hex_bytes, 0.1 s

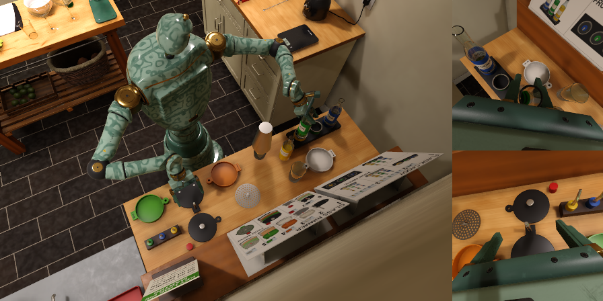R -169 1315 402, 33 77 -54, -85 -1 -53, 110. L 418 1193 752, 63 71 -30, -45 2 -89, 27. Base. Camera 1444, 0 90 44, 100 0 0

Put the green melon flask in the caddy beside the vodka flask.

80080080080080080000080A7ED807800800800FF6800800800
